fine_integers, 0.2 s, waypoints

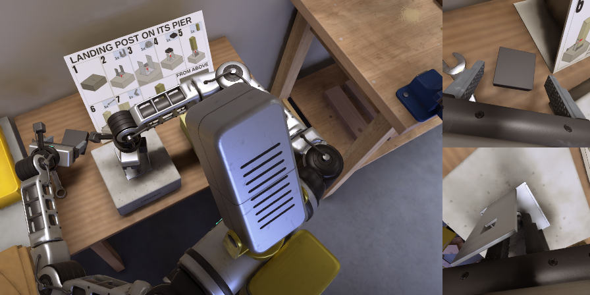R 443 29 863, 0 0 -100, 82 -57 0, 20. L 636 132 829, 44 -55 -71, -78 -62 0, 89. Base. Camera -3 219 1914, 26 -35 -90, -69 -72 7
44275,2905,86311,-27797,-14627,-21,1999,63582,13248,82922,23714,-11428,9778,8900,0,0,0

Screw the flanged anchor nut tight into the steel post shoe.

44184,2938,86353,-24035,-20211,-17,2400,63552,13196,82940,23711,-11428,9787,8900,-3,1,-1
